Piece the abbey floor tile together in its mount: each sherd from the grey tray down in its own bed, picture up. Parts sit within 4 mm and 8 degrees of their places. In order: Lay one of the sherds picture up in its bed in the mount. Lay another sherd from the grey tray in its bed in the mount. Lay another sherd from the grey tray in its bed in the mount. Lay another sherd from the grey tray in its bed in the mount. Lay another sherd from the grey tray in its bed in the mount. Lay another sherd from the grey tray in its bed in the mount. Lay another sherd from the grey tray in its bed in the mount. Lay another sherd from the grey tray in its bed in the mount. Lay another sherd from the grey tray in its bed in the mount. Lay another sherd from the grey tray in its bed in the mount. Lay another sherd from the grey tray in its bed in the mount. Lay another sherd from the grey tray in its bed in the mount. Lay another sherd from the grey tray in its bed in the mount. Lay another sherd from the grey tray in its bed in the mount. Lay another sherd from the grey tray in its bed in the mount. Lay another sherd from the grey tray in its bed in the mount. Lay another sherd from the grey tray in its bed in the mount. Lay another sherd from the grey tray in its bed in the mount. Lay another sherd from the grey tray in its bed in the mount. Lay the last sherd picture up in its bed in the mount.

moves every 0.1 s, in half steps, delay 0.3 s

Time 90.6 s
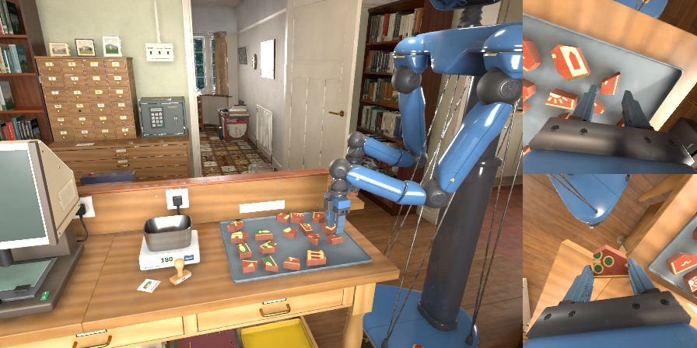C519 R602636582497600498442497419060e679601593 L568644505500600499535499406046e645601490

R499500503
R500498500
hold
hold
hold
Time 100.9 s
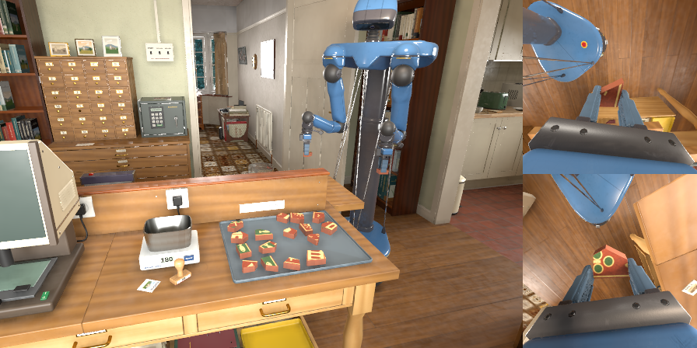C519 R572637739500600500495500400060e635601784 L664637654500600500500500400033e706601718

B490467513
B491470512
B493474510
B494479508
B495484506
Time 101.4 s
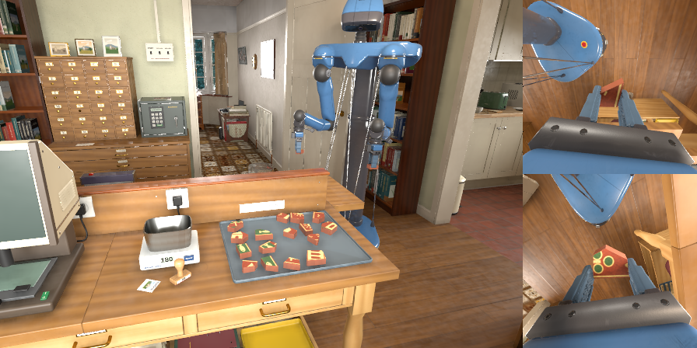C519 R560638754500600500502500400060e619601804 L657637675500600500506500400033e694601743

B496488504
B498493503
B499497502
B501495502
B503489503
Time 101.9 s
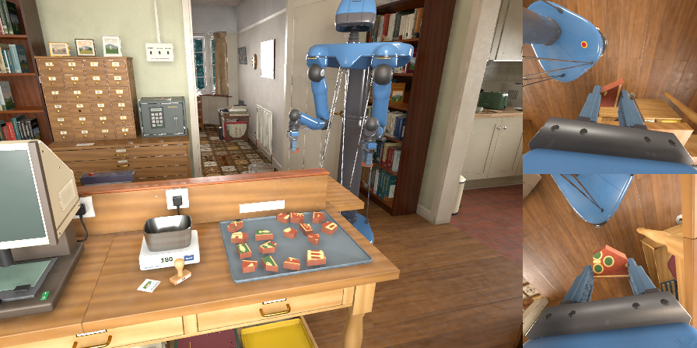C519 R555637760500600500504500400060e613601810 L654637683500600500508500400033e690601750

B506481506
B508473509
B510465511
B512458513
B514453515
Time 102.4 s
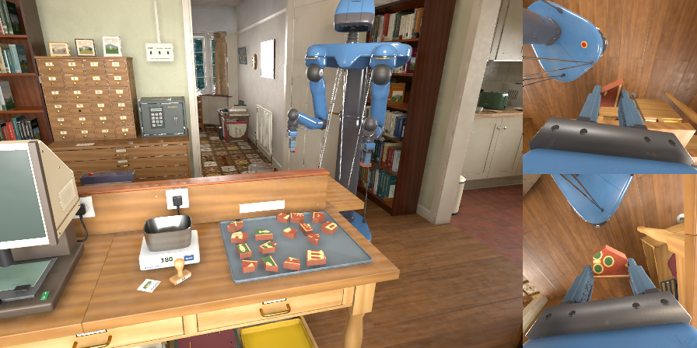C519 R552637761499600500505500400060e608601812 L651638685500600500510500400033e686601753

B516449517
B518445519
B519441520
B520437521
B520435521
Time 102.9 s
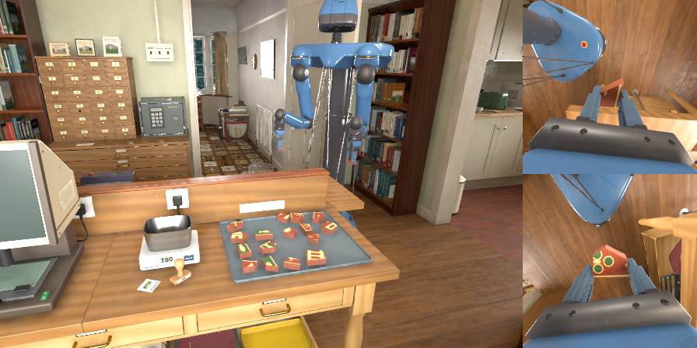C519 R529637765500600500510500401060e584601818 L633637694500600500515500401033e664601764

B521434522
B521433522
B521434522
B520435522
B520437521
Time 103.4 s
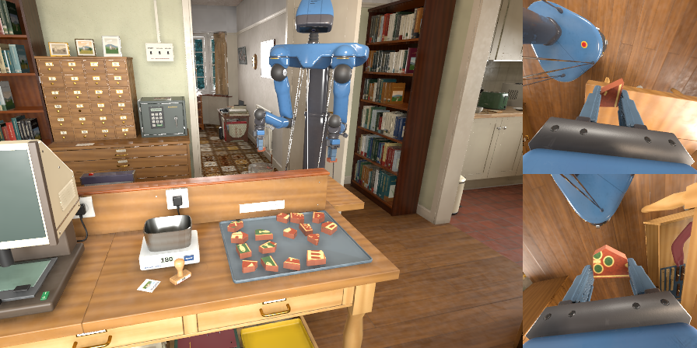C519 R495637767500600500518500402060e546601825 L604637705500600500523500403033e630601777

B519440520
B518443519
B516448517
B514453515
B512460514
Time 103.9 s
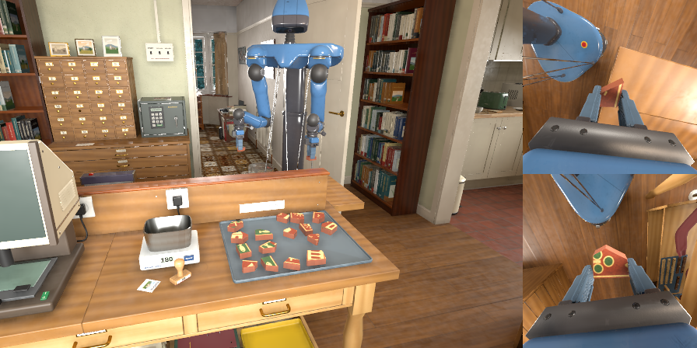C519 R461637767500600500526500404060e507601829 L575637714500600500531500405033e595601788

B510466512
B508473509
B506479506
B504487504
B502494502
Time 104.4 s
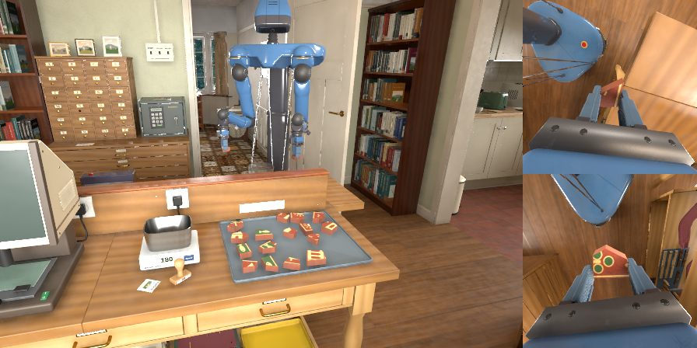C519 R437638765500600500532500405060e480601830 L554637719500600500536500407033e570601794

B503496503
B508490506
B514482511
B521474516
R489504497501500497500 B527467520
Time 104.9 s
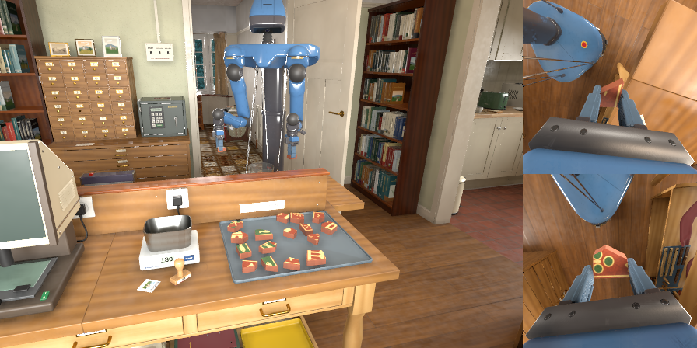C519 R431637764500600500534500406060e470601829 L549637720500600500538500407033e562601795

B532460523
B535456526
B538453529
B541451531
B543449532
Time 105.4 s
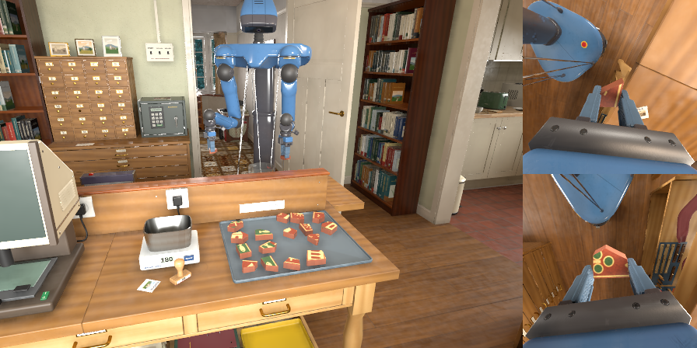C519 R413637751500600500540500409060e446601817 L534637715500600500544500410033e539601791

B543449532
B542449532
B541451531
B538454529
B535458526
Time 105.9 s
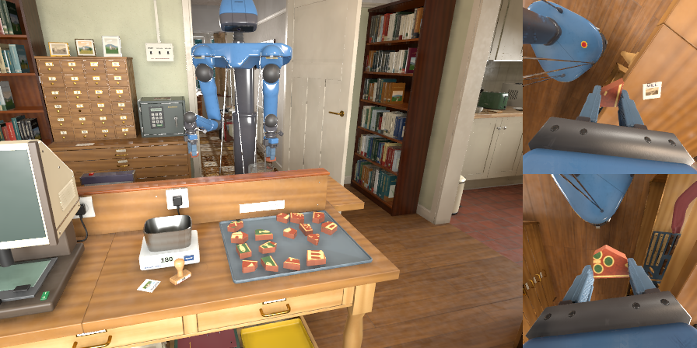C519 R389637729500600500550500413060e418601800 L513637707500600500554500416033e513601783

B530463523
B525469519
B520475516
B514482511
L504500503 B508490506
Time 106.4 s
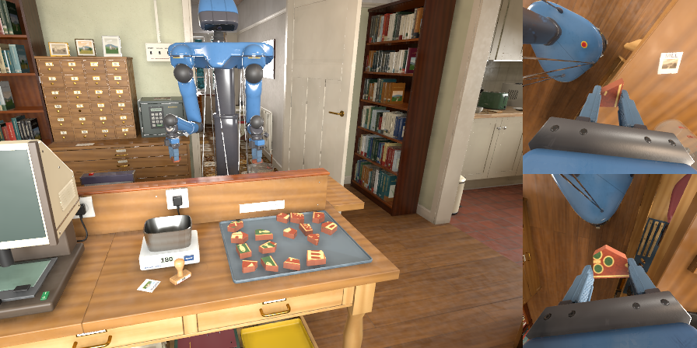C519 R368638704500600500559500419060e389601779 L493637695500600500562500422033e486601772

hold
hold
hold
hold
hold
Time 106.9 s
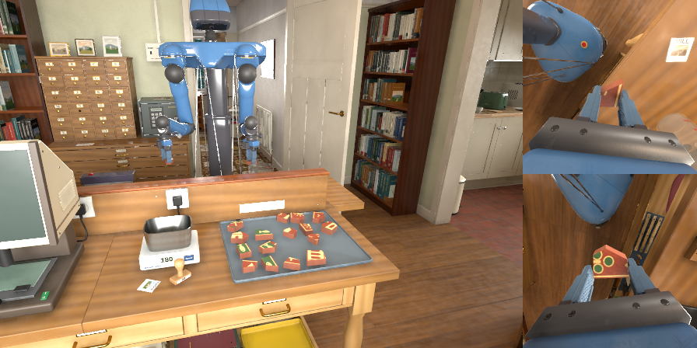C519 R361638696500600500562500421060e379601770 L487637691500600500565500424033e477601767

hold
hold
hold
hold
R505498493498500501500
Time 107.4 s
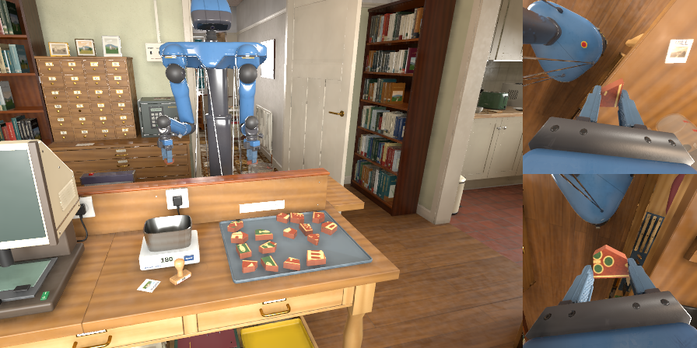C519 R362638696500600500562500421060e380601771 L487637692500600500565500424033e477601768

R511500478496500500500
R522500449496504500500
R535500423496506500500
R546502406497510499500
R550502396496512497500
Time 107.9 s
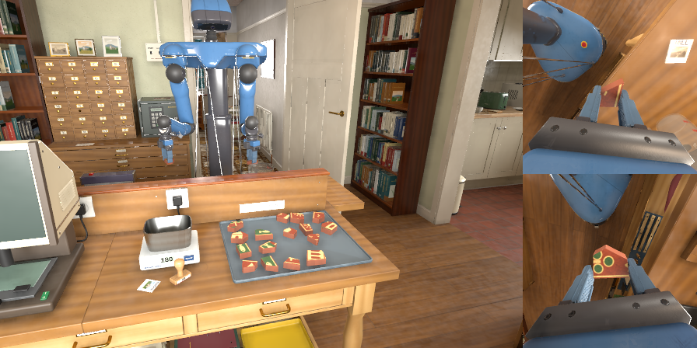C519 R364638693500600498561499421060e377602767 L487637692500600500565500424033e477601768

R552500393498512497500
R552500396499514498500
R552500396499514498500
R552500396501514497500
R551500394503512498500
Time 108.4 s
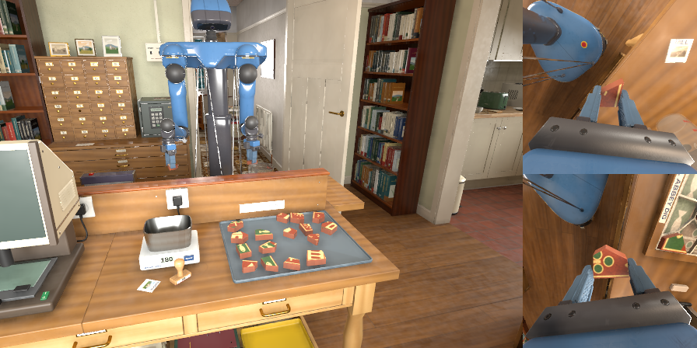C519 R375638668500600496554497416060e373606746 L487637692500600500565500424033e477601768

R550500396504512500500
R550502396504512500500
R548506402502512499500
R540514416500508500500
R530520435
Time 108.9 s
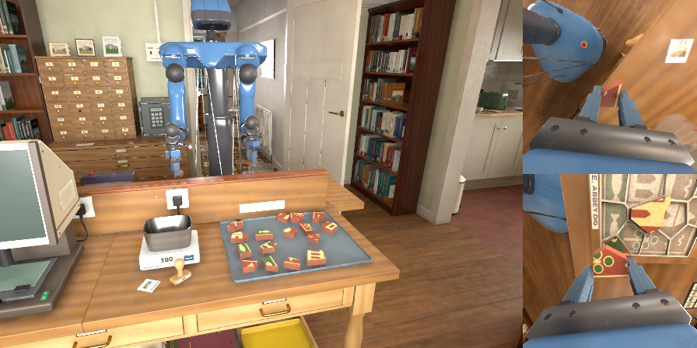C519 R389639640500600499543499410060e377602716 L487637692500600500565500424033e477601768

R515520462497502499500
R506516485
R499510498
R498504501
R498502501
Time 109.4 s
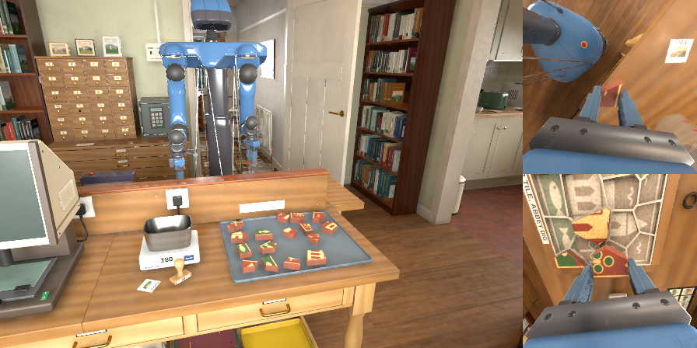C519 R399643619500600500537500407060e383593697 L487637691500600500565500424033e477601768

hold
hold
hold
hold
hold
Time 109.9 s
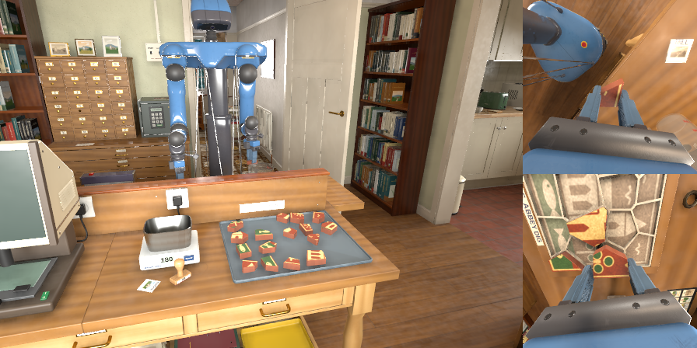C519 R399644619500600500537500407060e383593697 L487637692500600500565500424033e477601768

hold
R500508500
R500518500500498500500
R498522501
R498520501
R500520500
R500516500
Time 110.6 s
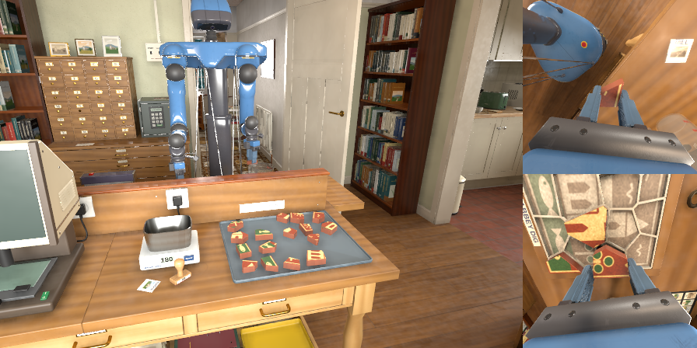C519 R399647619500600500538500407060e383593697 L487637692500600500565500424033e477601768

R500512500
R500508500
hold
hold
R500502500500500500510
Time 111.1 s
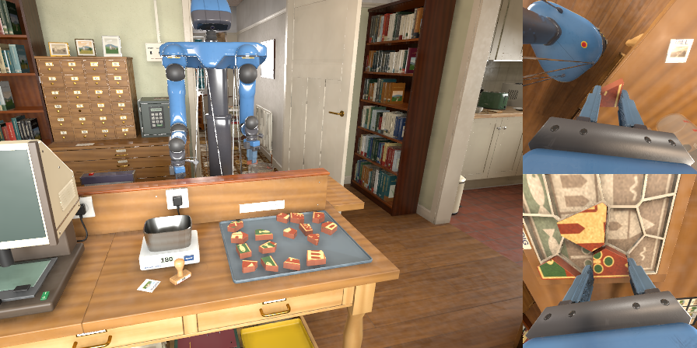C519 R399652619500600500538500407060e382593698 L487637692500600500565500424033e477601768

R500502500500500500508
hold
hold
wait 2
R500492500 L498498497497500499500
R500484500 L494498490496500500500
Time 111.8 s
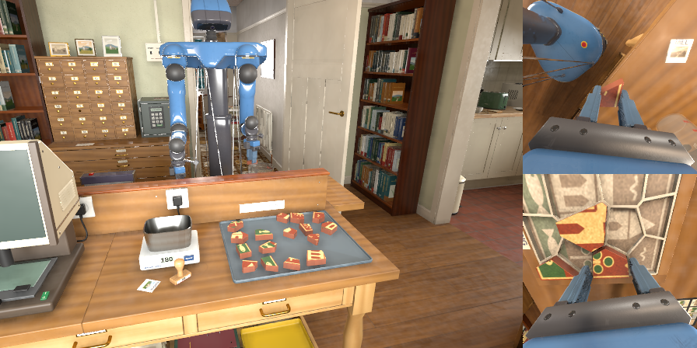C519 R399652619500600500538500408068e382593697 L487637692500600500565500424033e477601768

R498466505 L481496470493504499500
R493444516 L461490439491508500500
R480442541500496500500 L445486414489514501500
R462458579502492499500 L435484401489520501500
R448478607500490500500 L431480397489522501500
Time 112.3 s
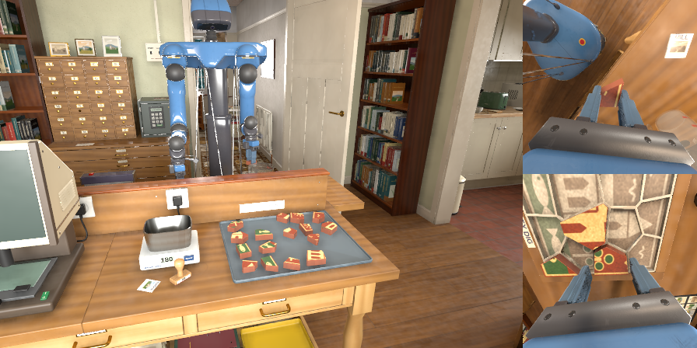C519 R398647620500600500538500408068e382594699 L484637687500600496564497423033e480603763

R444492616496488500500 L429478398491522500500
R443498619496486500500 L430476399494524501500
R443498619496486500500 L432476398497524502500
R443498619498486501500 L432478396498524501500
R445500618501486502500 L431482397497524499500
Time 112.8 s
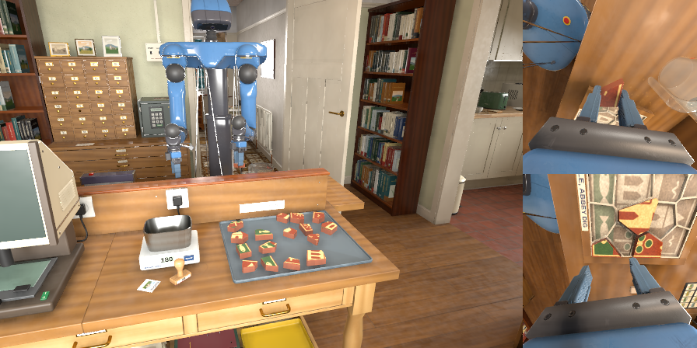C519 R388639641500600498545498411068e377602718 L468633662499599488550490414033e481606741

R445500618501486502500 L432488398501522497500
R443500619504486503500 L433494400507518496500
R449498609505488502500 L438508406511512496500
R459498590505492502500 L445526414516506496500
R471500567 L454542425514502497500
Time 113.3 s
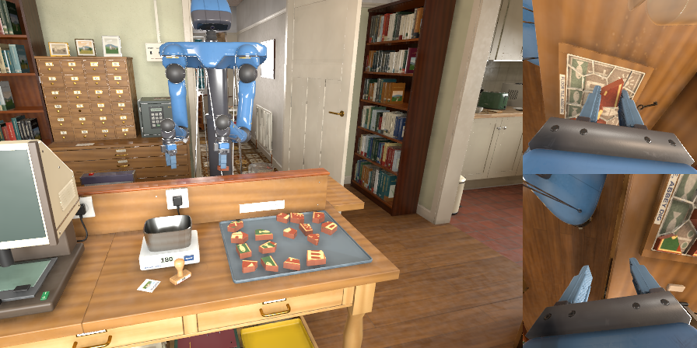C519 R373638673501600495556495418068e373605752 L449628634497599488529490405033e472601711

R481502540505500502500 L465556442508500498500
R490502519 L479560462
R498500508503500501500 L492550482
L500536496
L503520501
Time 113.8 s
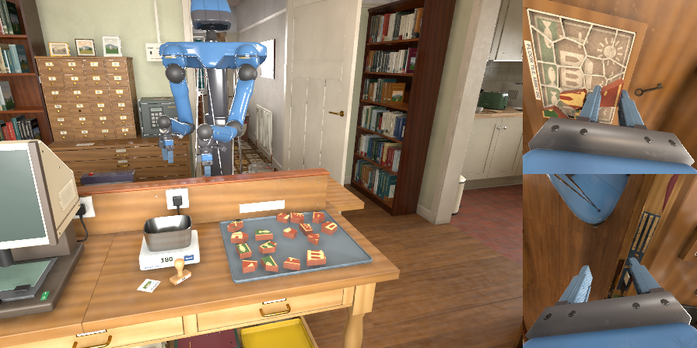C519 R363638695500600499561499421068e379601770 L434636612500600501523500403033e461587687

L503508501
hold
hold
L501500502
hold
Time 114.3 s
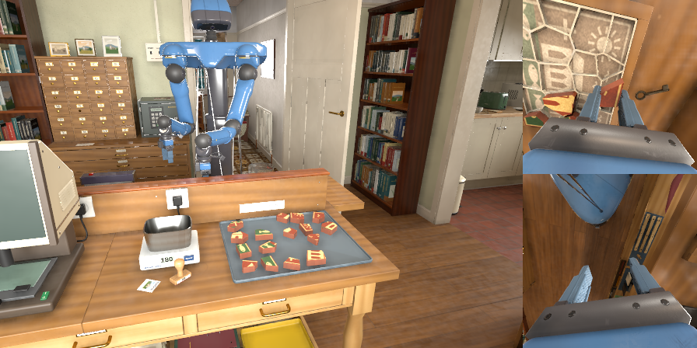C519 R363638696500600500561500421068e379601771 L433644610500600500524500403033e461585685

hold
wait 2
L502508499500502500500
L503518501
L503522501
L500520500
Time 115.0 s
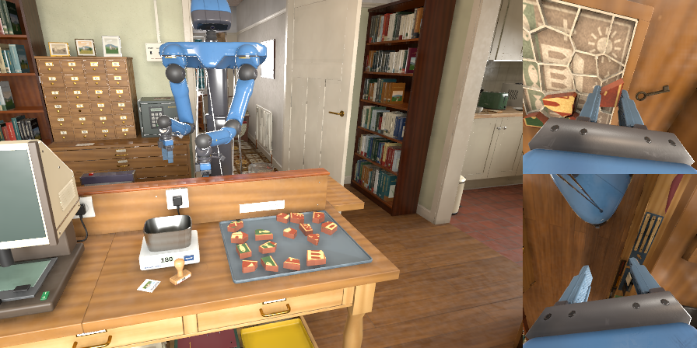C519 R363638695500600500561500421068e379601771 L433645610500600500524500403033e461585685

L500520500
L500518500
L500512500
L500506500
hold
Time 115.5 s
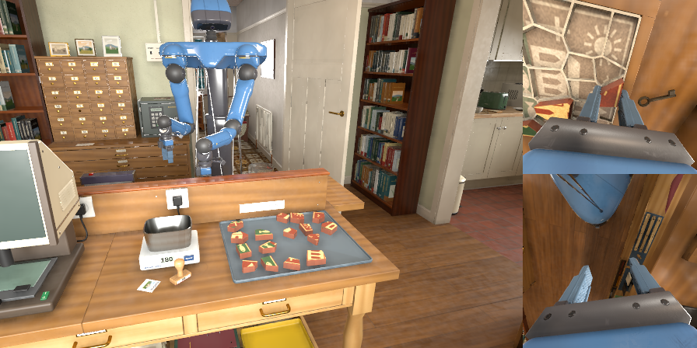C519 R363638695500600500561500421068e379601771 L433651610500600500523500403033e461585685

hold
L501504502500500500510
L501504502500500500508
hold
L500504500502500499500
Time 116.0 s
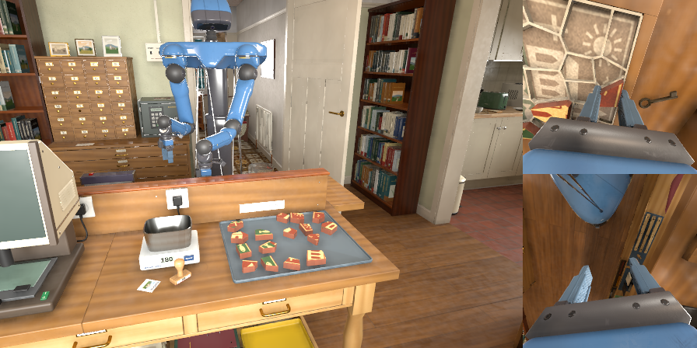C519 R363638696500600500561500421068e379601771 L433652610500600500523500403033e461585685

hold
hold
L499494503
L499484503
L503462505500498500500
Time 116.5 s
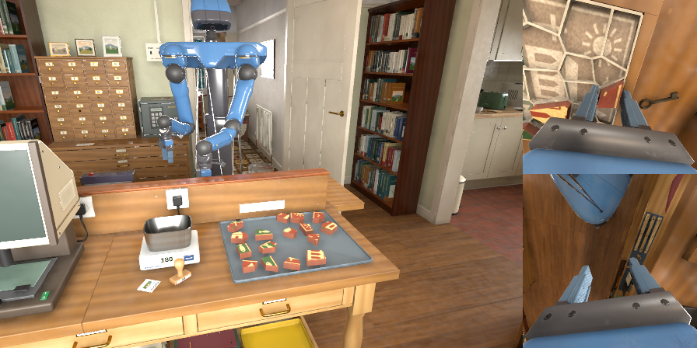C519 R363638695500600500561500421068e379601771 L433652610500600500523500403041e461585684

L509430511500492500500
L523418528500476500500
L541426557498452501500
L555446577495434503500
L561468585491426505500
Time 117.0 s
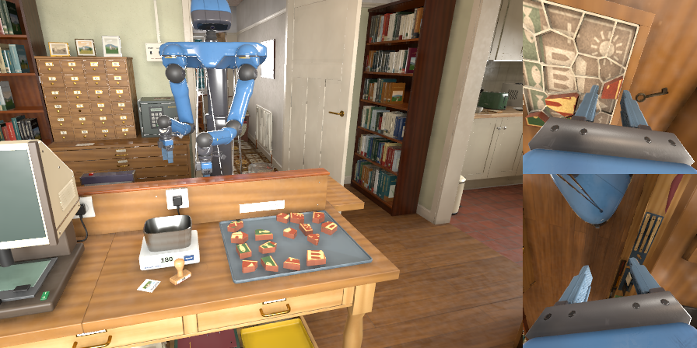C519 R363638695500600500561500421068e379601771 L434641612500600500528500404041e461587686

L565490587492422507500
L564504590495420507500
L565512592497420506500
L564516595501420506500
L563516596503420505500
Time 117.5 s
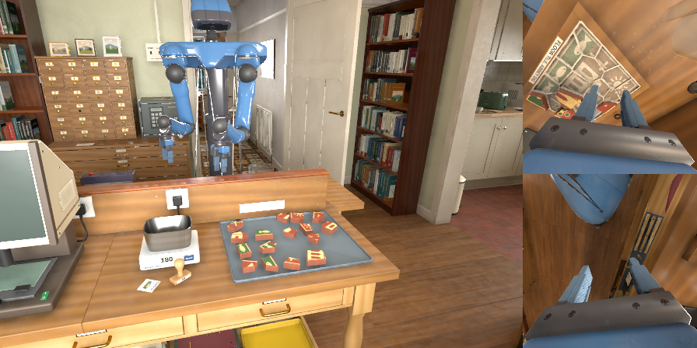C519 R363638696500600500561500421068e379601771 L452631635497600492584498446041e473601712

L563516596503420505500
L563516596503420505500
L563516596505420504500
L562512598508422502500
L560510599508424502500
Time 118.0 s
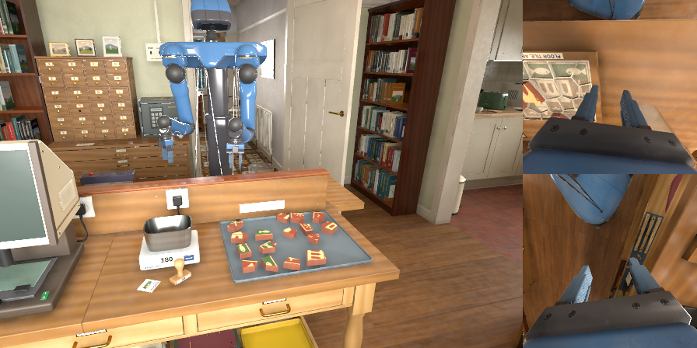C519 R363638696500600500561500421068e379601771 L469635661498600491598504520041e481606741

L556508592507438501500
L548504581507462501500
L535500558507482501500
L520500532506494499500
R499500498 L510502513
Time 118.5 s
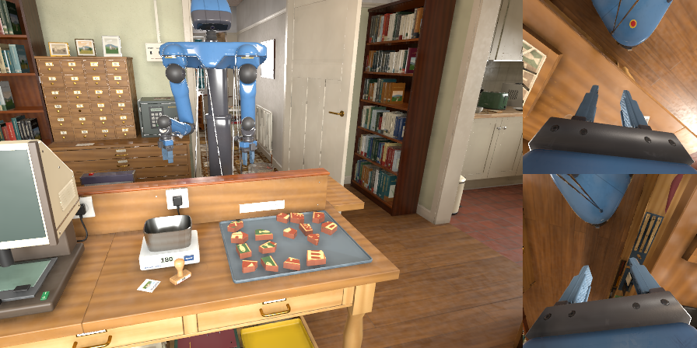C519 R363638696500600500561500421068e379601771 L484638685500600496571503571041e480603761

hold
L500500500503500501500
hold
hold
B499501499
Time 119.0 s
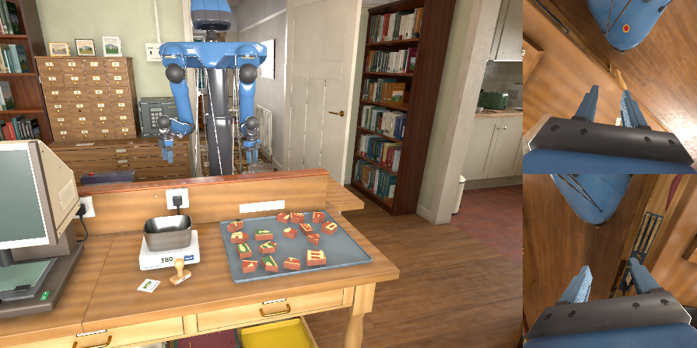C519 R363638695500600500561500421068e379601771 L488638691500600500567500574041e476601768

B497504497
B494508495
B491512492
B487516489
B484520486
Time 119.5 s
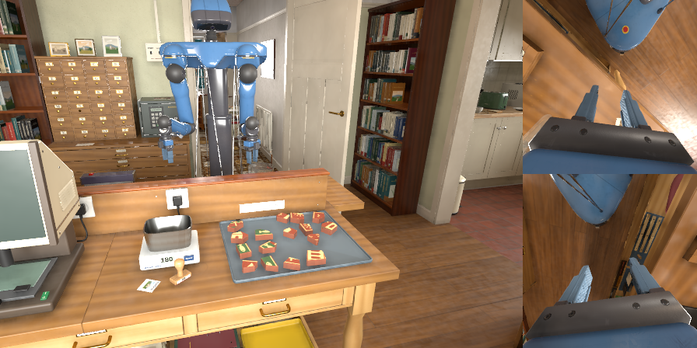C519 R363638696500600500561500421068e380601771 L488638692500600500567500574041e477601767

B481524483
B479527481
B477530479
B476532477
B474535475
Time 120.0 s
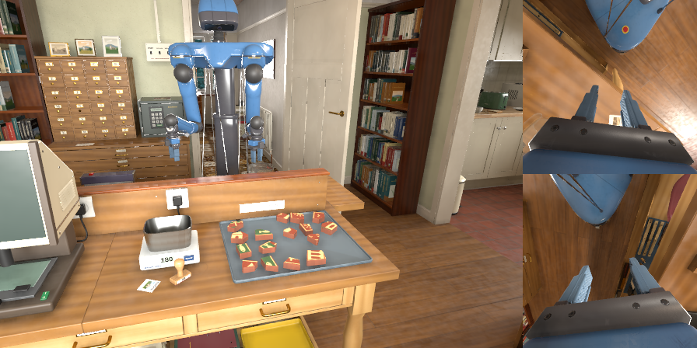C519 R371638708500600500557500418068e390601780 L496638697500600500571500570041e487601772

B472537474
B470539473
B470540472
B469541471
B469541471
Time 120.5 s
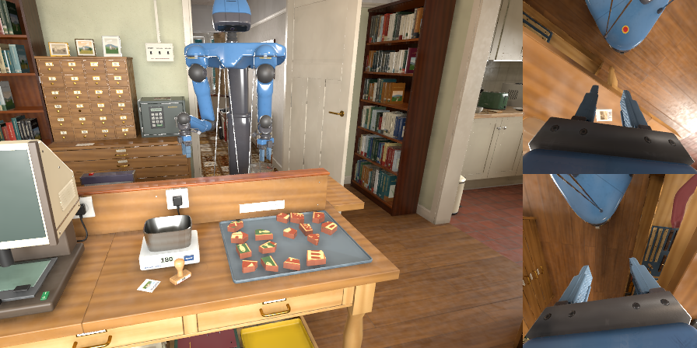C519 R386638726500600500549500413068e411601797 L509638704500600500577500563041e507601780

B469541471
B469541471
B470540472
B471538473
B472536474
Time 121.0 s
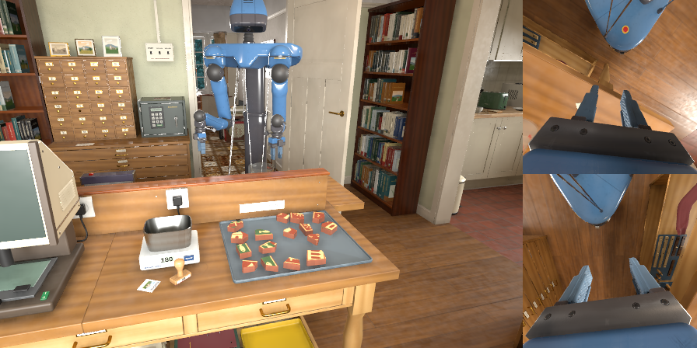C519 R407638747500600500539500408068e439601814 L526638711500600500584500554041e532601786

B474534476
B476532478
B478529479
B480526481
B482523484
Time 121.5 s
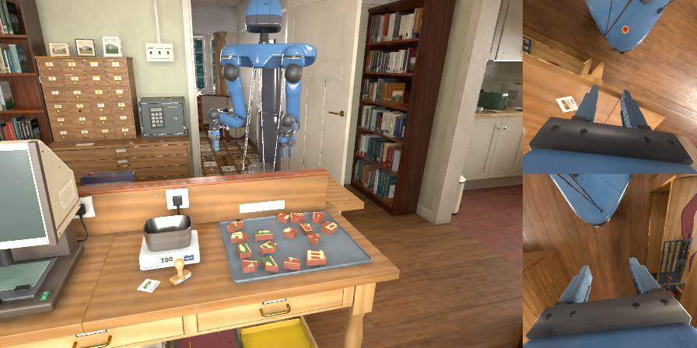C519 R427637763500600500529500404068e466601827 L542638715500600500589500546041e556601790

B485519487
B488515489
B492511492
B495507495
hold
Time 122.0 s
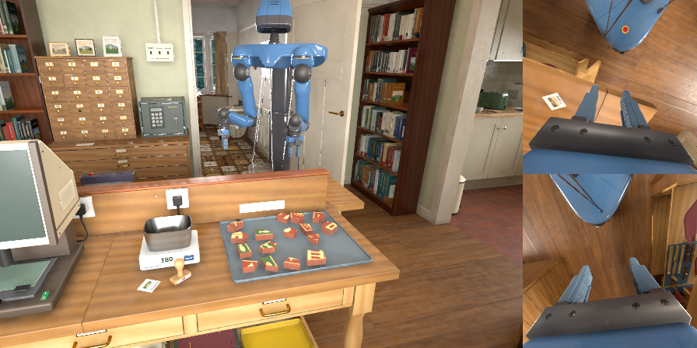C519 R440637773500600500523500403068e484601834 L552638717500600500592500540041e572601791

B499502499
B498505498
B496510496
B494515494
B492520492
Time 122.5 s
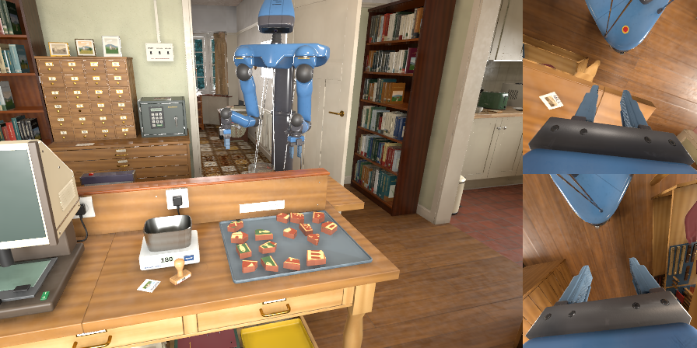C519 R443638774500600500522500402068e489601835 L554638717500600500592500539041e576601791

B491524490
B491528489
B490531488
B488534486
B487537485
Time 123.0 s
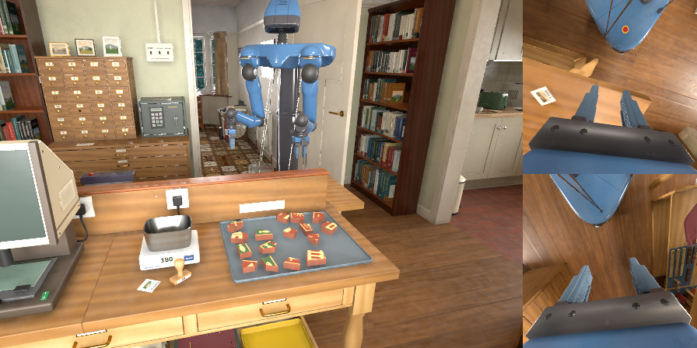C519 R453638776500600500519500402068e499601835 L562638716500600500593500536041e585601789

B486540483
B486543482
B485545482
B484546481
B484548480
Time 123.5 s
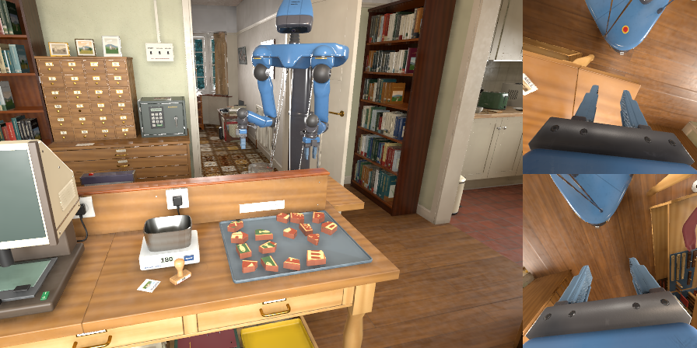C519 R475638777500600500513500401068e527601833 L580638710500600500595500530041e609601781

B484549480
B483550480
B483549480
B483549480
B483549480
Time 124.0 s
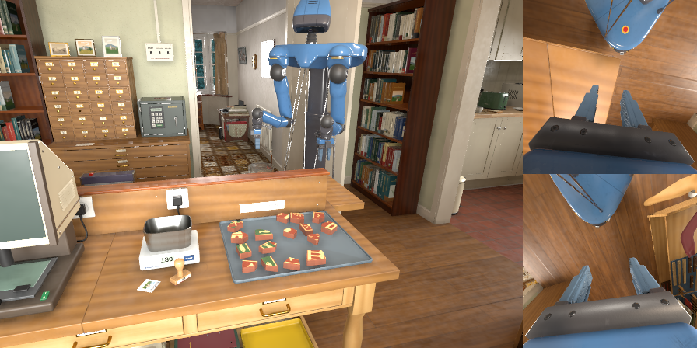C519 R498638776500600500506500400068e550601830 L598638702500600500597500523041e629601772

B484548480
B485546481
B485544482
B485542483
B486540484
